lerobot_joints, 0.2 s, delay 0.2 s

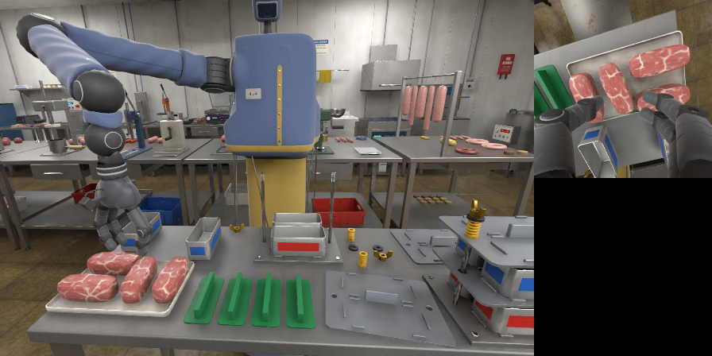R joints 105 42 -120 106 -69 6 -102, 736 -269 129, -2 -1 -100, -26 -97 1, 62, tips 0 -43 177, 15 42 178, -15 41 178. Torso joints 794. Base. Camera 1257 167 485, -94 -15 -31, -15 99 -2
{"j1.pos": 105.0, "j2.pos": 41.6, "j3.pos": -119.8, "j4.pos": 106.3, "j5.pos": -69.2, "j6.pos": 5.6, "j7.pos": -102.5, "grip.pos": 41, "thumb_x.pos": 0.0, "thumb_y.pos": -43.0, "thumb_z.pos": 176.9, "index_x.pos": 15.2, "index_y.pos": 41.5, "index_z.pos": 178.2, "middle_x.pos": -15.2, "middle_y.pos": 41.0, "middle_z.pos": 177.8, "t1.pos": 794.3, "forward.pos": 0.0, "left.pos": 0.0, "turn_left.pos": 0.0}

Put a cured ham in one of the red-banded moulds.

{"j1.pos": 105.1, "j2.pos": 44.3, "j3.pos": -118.9, "j4.pos": 108.1, "j5.pos": -70.4, "j6.pos": 5.0, "j7.pos": -85.3, "grip.pos": 41, "thumb_x.pos": 0.0, "thumb_y.pos": -42.8, "thumb_z.pos": 176.9, "index_x.pos": 15.2, "index_y.pos": 41.1, "index_z.pos": 178.3, "middle_x.pos": -15.2, "middle_y.pos": 42.0, "middle_z.pos": 177.8, "t1.pos": 794.1, "forward.pos": 0.0, "left.pos": 0.0, "turn_left.pos": 0.0}
